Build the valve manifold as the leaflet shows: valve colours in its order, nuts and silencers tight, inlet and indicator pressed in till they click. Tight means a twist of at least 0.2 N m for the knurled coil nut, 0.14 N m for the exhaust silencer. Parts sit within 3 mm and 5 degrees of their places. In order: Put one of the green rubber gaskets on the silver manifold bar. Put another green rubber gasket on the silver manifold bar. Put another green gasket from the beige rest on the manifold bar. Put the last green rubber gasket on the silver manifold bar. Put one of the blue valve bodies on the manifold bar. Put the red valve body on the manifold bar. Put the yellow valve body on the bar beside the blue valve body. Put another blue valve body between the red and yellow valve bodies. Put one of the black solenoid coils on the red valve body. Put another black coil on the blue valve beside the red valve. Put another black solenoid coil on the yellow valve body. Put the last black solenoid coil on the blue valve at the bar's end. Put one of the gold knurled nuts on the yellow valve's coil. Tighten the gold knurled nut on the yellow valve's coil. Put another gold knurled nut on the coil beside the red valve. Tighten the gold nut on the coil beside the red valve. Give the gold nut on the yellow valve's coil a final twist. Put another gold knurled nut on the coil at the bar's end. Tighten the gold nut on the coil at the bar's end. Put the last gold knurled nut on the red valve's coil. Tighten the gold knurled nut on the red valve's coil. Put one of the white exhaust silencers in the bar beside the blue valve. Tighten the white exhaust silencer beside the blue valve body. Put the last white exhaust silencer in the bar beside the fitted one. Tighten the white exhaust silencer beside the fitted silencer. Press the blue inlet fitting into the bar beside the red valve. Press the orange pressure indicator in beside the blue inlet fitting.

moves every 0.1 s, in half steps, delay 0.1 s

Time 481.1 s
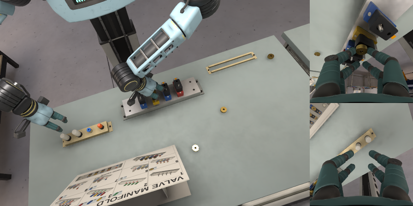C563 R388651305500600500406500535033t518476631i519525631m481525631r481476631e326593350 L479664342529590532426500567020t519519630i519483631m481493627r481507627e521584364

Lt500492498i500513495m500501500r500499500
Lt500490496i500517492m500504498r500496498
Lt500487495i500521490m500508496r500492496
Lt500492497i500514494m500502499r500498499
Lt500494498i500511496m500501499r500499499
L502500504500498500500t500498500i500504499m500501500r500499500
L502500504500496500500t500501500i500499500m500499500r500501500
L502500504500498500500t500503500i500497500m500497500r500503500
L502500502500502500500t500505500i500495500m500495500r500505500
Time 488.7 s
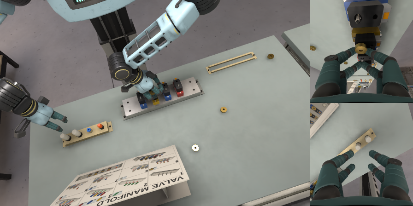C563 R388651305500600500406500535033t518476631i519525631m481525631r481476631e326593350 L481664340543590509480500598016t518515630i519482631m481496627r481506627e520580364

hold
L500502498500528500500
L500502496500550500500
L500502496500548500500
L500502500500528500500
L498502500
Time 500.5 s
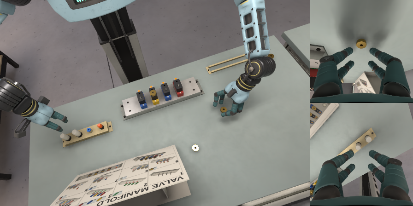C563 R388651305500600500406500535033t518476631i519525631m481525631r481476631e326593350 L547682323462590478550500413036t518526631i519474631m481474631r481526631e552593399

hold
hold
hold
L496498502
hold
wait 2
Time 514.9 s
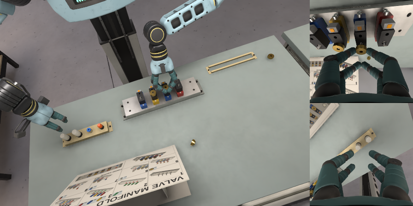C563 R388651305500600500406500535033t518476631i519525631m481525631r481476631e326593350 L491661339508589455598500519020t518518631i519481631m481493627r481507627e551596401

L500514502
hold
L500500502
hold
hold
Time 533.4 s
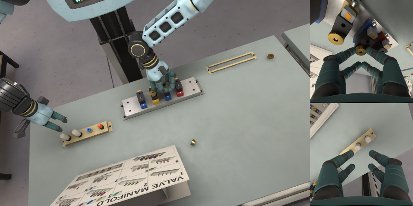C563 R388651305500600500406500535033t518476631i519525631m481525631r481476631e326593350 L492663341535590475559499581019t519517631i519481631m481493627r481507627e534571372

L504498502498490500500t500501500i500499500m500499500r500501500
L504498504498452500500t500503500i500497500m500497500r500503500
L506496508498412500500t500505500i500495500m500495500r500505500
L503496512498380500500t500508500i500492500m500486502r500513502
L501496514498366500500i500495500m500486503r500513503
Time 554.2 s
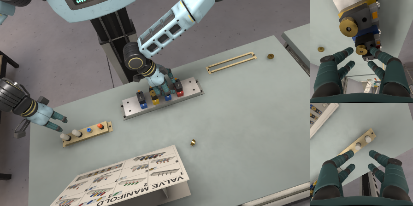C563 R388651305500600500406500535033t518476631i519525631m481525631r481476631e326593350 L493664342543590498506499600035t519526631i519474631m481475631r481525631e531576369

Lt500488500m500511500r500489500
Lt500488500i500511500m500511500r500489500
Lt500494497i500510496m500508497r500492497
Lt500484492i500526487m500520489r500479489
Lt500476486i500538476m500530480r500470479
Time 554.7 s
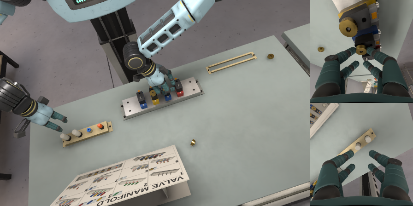C563 R388651305500600500406500535033t518476631i519525631m481525631r481476631e326593350 L493664342543590498506500600021t519518631i519481632m481489629r481511630e531576369

Lt500475487r500475482
Lt500473487i500539476m500525484r500476484
Lr500476484
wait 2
L502498500500524500500
L502498498500546500500
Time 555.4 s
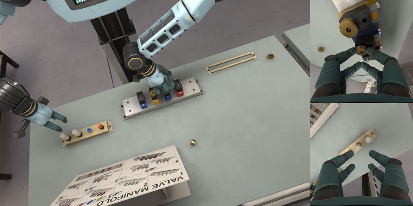C563 R388651305500600500406500535033t518476631i519525631m481525631r481476631e326593350 L493664342543590498507499600018t519517630i519483631m481495626r481505626e531576369

L502498498500544500500
hold
L502498500
hold
hold
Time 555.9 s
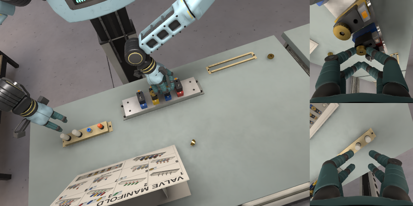C563 R388651305500600500406500535033t518476631i519525631m481525631r481476631e326593350 L493664342542590489527499596017t520517630i519483631m481495626r481505627e532574370

L504498500500514500500
L502498498498526500500
L502498498498526500500
Li501539475r500475483
L502498500500506500500
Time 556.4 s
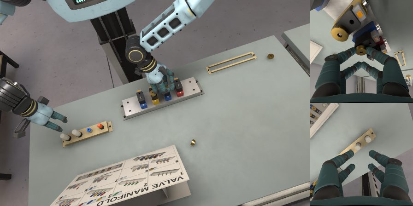C563 R388651305500600500406500535033t518476631i519525631m481525631r481476631e326593350 L493664342540590484538500592018t520517630i519483631m481495626r481505627e532574370

hold
Li501540474
L502498500500502500500i501540474
L502498500500512500500t498474488i501539474
L500498498500520500500i502540474
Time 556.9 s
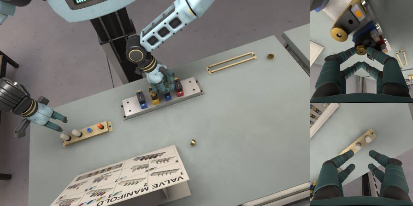C563 R388651305500600500406500535033t518476631i519525631m481525631r481476631e326593350 L493664341540590483540499592018t520517630i519483631m481495626r481505627e532573371

L500498498500520500500i502539474
Li502540474
Li502539474
Li502539474
Li502538475
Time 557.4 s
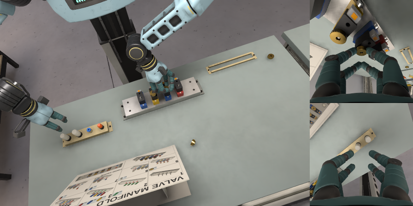C563 R387651305500600500406500535033t518476631i519525631m481525631r481476631e326593350 L492664341538590480548499588017t519517630i519484631m481495626r481505627e533573371

L502500502i502538475
Li502538476
Li502538475
Li502538475
L502500502i502538475
Li502538475
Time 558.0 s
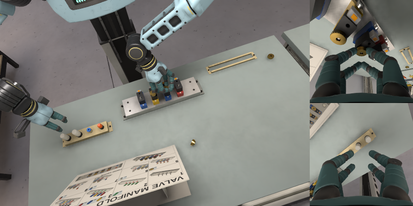C563 R388651305500600500406500535033t518476631i519525631m481525631r481476631e326593350 L492664342538590480548499587016t519517630i519484630m481495626r481505627e533573371

Li502538475
Li502537475
Li502537476
Lt499476488i502537476
Li502536476
Lt500484493i502526487m500517490r500483490
L510498496498498500500t500496499i500506498m500504498r500496498
L512498495498496498500t500501500i500499500m500499500r500501500
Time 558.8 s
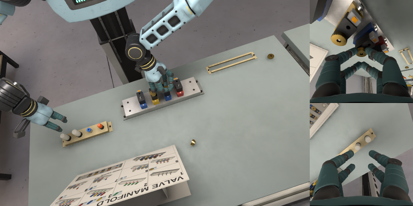C563 R387651305500600500406500535033t518476631i519525631m481525631r481476631e326593350 L491664342538590480548499588014t519515630i519485630m481495627r481505627e533573371

L512498495498494498500t500503500i500497500m500497500r500503500
Lt499505500i500494500m500491501r500509501
Lt499509500i500491500m500486503r500514503
Lt499509500i500491500m500486503r500514503
Lt500504500i500496500m500489502r500511502
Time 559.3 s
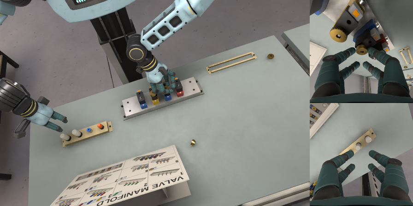C563 R388651305500600500406500535033t518476631i519525631m481525631r481476631e326593350 L493664341539590480546500589029t519523631i519478631m481486628r481514628e533573371

Lm500493501r500507501
Lt500498500m500496501r500504501
Lm500497501
L502500502500498500500
L504500504500466500500r500501500
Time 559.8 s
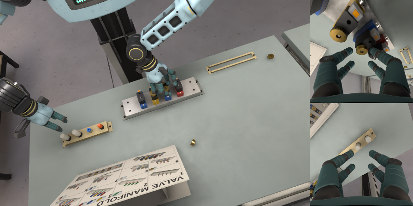C563 R388651305500600500406500535033t518476631i519525631m481525631r481476631e326593350 L493664341539590480546500589036t519526631i519473631m481475631r481525631e533573371

L506498510500420502500
L505498514498380502500
L503498516498364500500
L501500514500392500500
L498500510500436500500
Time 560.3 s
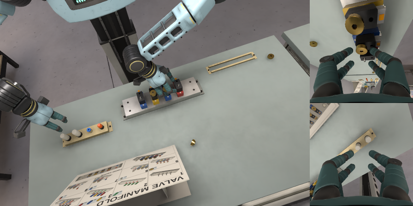C563 R388651305500600500406500535033t518476631i519525631m481525631r481476631e326593350 L494663343543590504490500600036t519526631i519474631m481474631r481526631e531577369

hold
hold
hold
L502498502500502500500
hold
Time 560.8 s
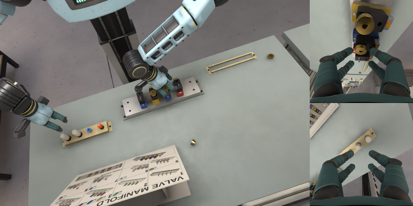C563 R388651305500600500406500535033t518476631i519525631m481525631r481476631e326593350 L493663344541590516463500593036t519526631i519474631m481474631r481526631e530580369

L504498500500502500500
hold
L502500502
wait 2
Lt500489500i500511500m500512500r500489500
hold
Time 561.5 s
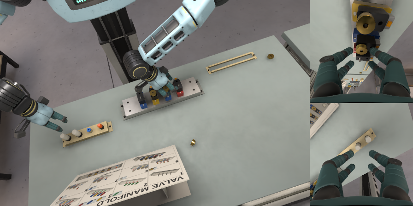C563 R388651305500600500406500535033t518476631i519525631m481525631r481476631e326593350 L493663344541590516464500593036t519526631i519474631m481474631r481526631e530580369

Lt500489500i500512500m500512500r500488500
Lt500497499i500505498m500505498r500495498
Lt500487493i500521490m500518490r500483491
Lt500478488i500534480m500529481r500472482
Lt500476487i500536478m500527481r500473482
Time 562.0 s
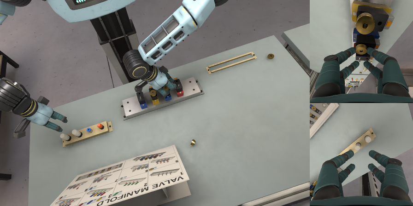C563 R388651305500600500406500535033t518476631i519525631m481525631r481476631e326593350 L493663344541590516464500593021t519518631i519481631m481490629r481511629e530580369

Lt500473487i500537478m500523485r500476485
hold
Li500537477
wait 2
L500498498500522500500
L500498498500542500500
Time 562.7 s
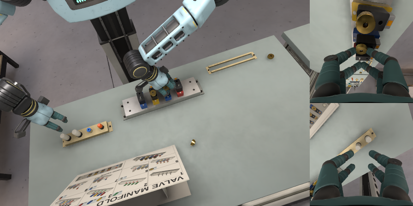C563 R388651305500600500406500535033t518476631i519525631m481525631r481476631e326593350 L494664344541590516464500593018t518517630i519482630m481495626r481505626e530580369

L500498498500540500500
hold
L500498500t500477490i500535480m500520487r500480487
Lt500475488i500538477m500523484r500477484
hold
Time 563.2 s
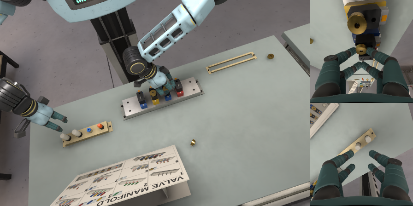C563 R388651305500600500406500535033t518476631i519525631m481525631r481476631e326593350 L494664343543590508483500598018t519517630i519482630m481495626r481505626e531578369

L500498500500502500500
L500498500498508500500t499475488
L500498500498514500500
L500498500500514500500
hold
hold
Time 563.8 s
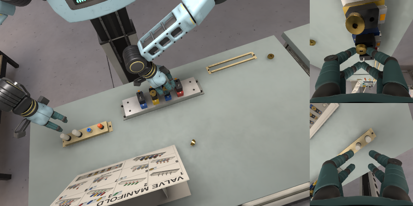C563 R388651305500600500406500535033t518476631i519525631m481525631r481476631e326593350 L494664343544590505488500599018t519517630i519482631m481495626r481505626e531578369

hold
L500498500498508502500
L500498500498516502500
hold
L500498500500510500500
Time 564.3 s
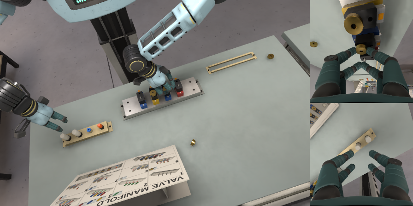C563 R388651305500600500406500535033t518476631i519525631m481525631r481476631e326593350 L494664343544590503493500600018t519517630i519482631m481495626r481505626e531578370

hold
hold
hold
L502498500500510500500i501538476
L502498500500518500500
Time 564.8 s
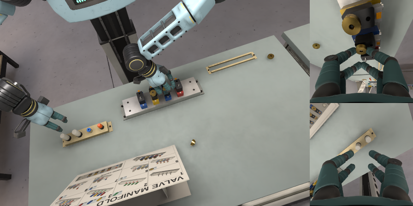C563 R388651305500600500406500535033t518476631i519525631m481525631r481476631e326593350 L494664343544590501497500600018t519517630i519482631m481495626r481505626e531577370

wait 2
Li501538475
Li501538475
Li501538475
Lt499481492i501530484m500518489r500482489
Lt500493498i501511496m500506497r500493497
L502498500500498500500t500501500i500499500m500499500r500501500
Lt500503500i500497500m500497500r500503500
